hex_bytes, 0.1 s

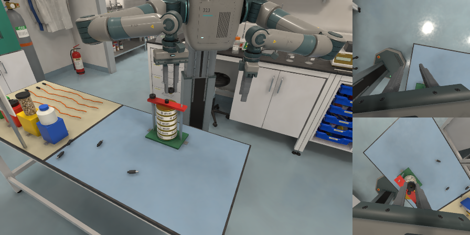R -17 391 769, 0 100 -1, -96 0 -27, 27. L 316 443 823, 0 100 1, -15 1 -99, 56. Base. Camera 712, 1 57 82, 100 -2 0

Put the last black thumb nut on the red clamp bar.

7FC76389E8018016D1FF980580180280080080090E800800800
